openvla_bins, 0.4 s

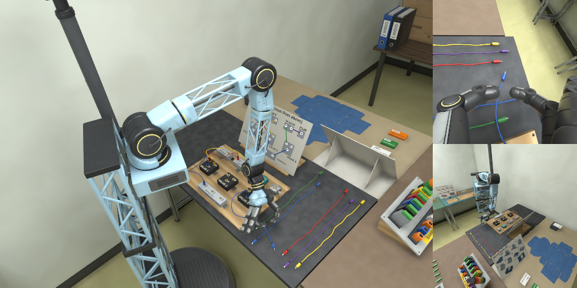R 246 382 1497, 26 96 -1, -90 24 -36, 17, tips 0 -21 158, 30 123 159, 0 19 160, -30 123 158. Camera 1393, -11 -75 -66

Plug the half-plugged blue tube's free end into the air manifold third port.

139 177 138 109 162 147 28 128 128 128 128 128 128 128 128 128 128 128 128
